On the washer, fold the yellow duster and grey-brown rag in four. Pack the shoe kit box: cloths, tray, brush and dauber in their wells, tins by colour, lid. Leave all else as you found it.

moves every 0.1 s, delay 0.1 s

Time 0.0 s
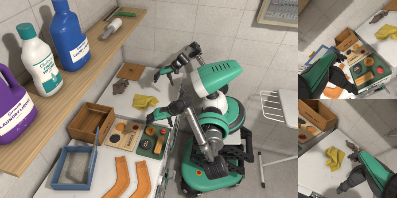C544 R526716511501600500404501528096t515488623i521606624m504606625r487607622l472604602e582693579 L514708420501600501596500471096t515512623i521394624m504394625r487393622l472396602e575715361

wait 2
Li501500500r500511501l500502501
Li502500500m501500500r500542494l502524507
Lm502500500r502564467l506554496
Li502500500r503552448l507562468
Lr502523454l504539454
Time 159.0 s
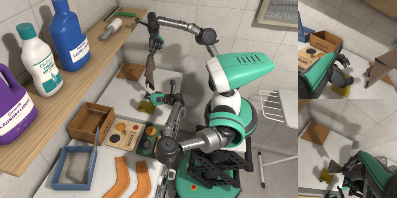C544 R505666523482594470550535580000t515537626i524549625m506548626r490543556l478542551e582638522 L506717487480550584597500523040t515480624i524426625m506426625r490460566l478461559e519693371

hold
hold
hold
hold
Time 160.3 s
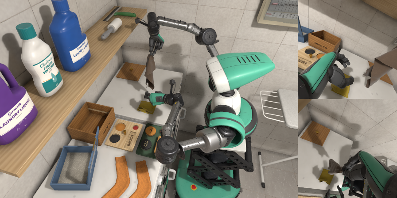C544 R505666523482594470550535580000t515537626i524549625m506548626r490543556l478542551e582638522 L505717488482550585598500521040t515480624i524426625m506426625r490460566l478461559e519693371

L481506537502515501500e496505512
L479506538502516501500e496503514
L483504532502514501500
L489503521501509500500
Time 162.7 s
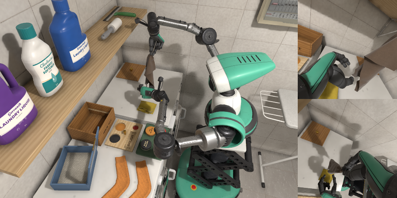C544 R505666523482594470550535580000t515537626i524549625m506548626r490543556l478542551e582638522 L497720507504547588600500496040t515480624i524426625m506426625r490460566l478461559e517696378

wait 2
L500503503t500499500m500501500
L500507506
L500514512t501495500i499502500m500502500
L500518516t500499500i500502500m500502500
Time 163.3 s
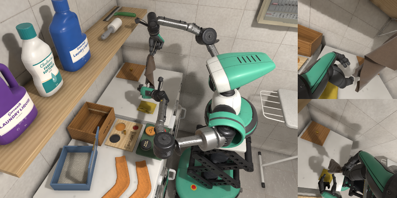C544 R505666523482594470550535580000t515537626i524549625m506548626r490543556l478542551e582638522 L497721508504547588600500495039t515480624i524426625m506426625r490460566l478461559e516697379

L500521520t500499500i500501500m500501500e496510521
L500519521t500494499i500503500m500504499r500500499l501500499
L500512522t500501500i500500501m500501500r500500501l501500500
L501503521t500496500i500502500m500503500r500499500
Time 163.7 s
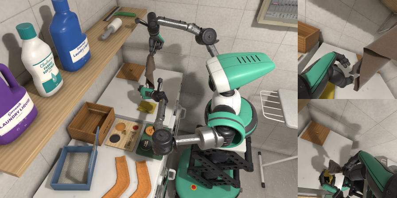C544 R505666523482594470550535580000t515537626i524549625m506548626r490543556l478542551e582638522 L497729515504547588600500495034t515477624i524428625m506429625r490460566l478461559e515701387

L501496517t500501501m500500501r500500501l500500501
R501500500 L501494512t500497500i500503500m500502500r500500499
L500494507t500501500i500501500m500499500r500500501
hold
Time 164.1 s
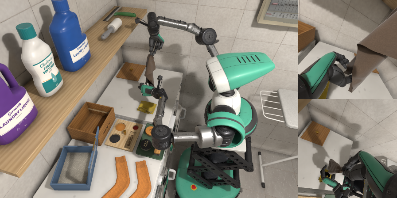C544 R505666523482594470550535580000t515537626i524549625m506548626r490543556l478542551e582638522 L497729522504547588600500495030t515475624i524430625m506430625r490460566l479461559e515702394

Lm500499500
hold
hold
Lr500500499
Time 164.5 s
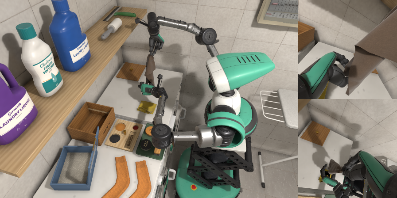C544 R505666523482594470550535580000t515537626i524549625m506548626r490543556l478542551e582638522 L497728523504547588600500496031t515476624i524430625m506430625r490460567l479461560e515702395

hold
hold
hold
hold
hold
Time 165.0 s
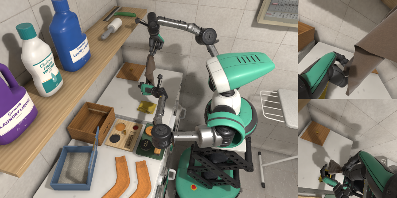C544 R505666523482594470550535580000t515537626i524549625m506548626r490543556l478542551e582638522 L497728523504547588600500496031t515476624i524430625m506430625r490460566l479461560e515702395

L501499500
hold
hold
hold
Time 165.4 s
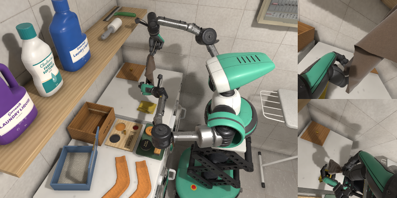C544 R505666523482594470550535580000t515537626i524549625m506548626r490543556l478542551e582638522 L498728523504547588600500496031t515476624i524430625m506430625r490460566l479461560e515702395

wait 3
Lt500498500i500503500m500503500
Lt500496500i500505500m500505500
Lm500505500
Lt500497500i500505500m500505500
